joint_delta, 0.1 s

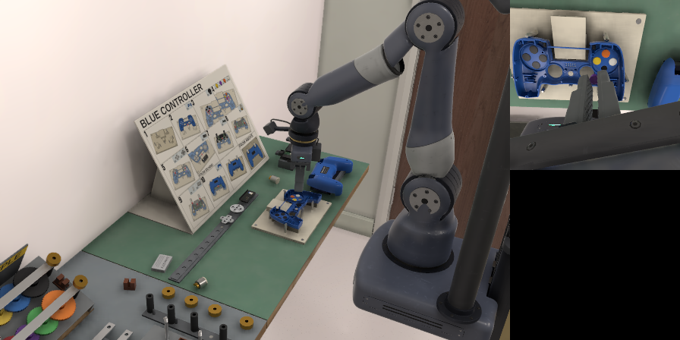R joints 1 14 113 0 53 -21, 369 -6 74, 0 1 -100, 33 -94 -1, 10. Torso joints 459. Base. Camera -60 1180 858, 36 -78 -51, -90 -44 4

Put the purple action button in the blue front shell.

R519501510495489484497 B500500500
